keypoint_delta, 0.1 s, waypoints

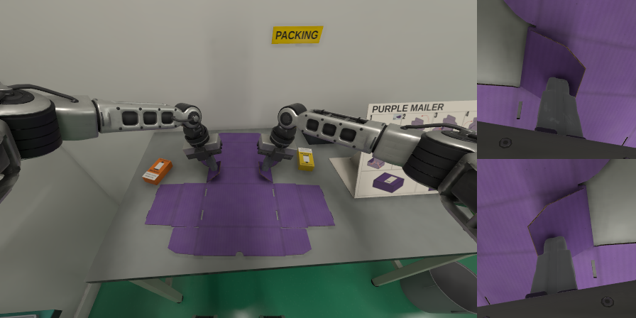R 94 447 407, -24 97 0, 97 24 0, 0. L -87 446 409, 25 97 0, 97 -25 -1, 0. Base. Head 0 45. Camera 504, 0 71 71, 100 0 0

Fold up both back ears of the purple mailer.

R494533500473488500480495500 L506532500525490500518497500 B500500500 E498497
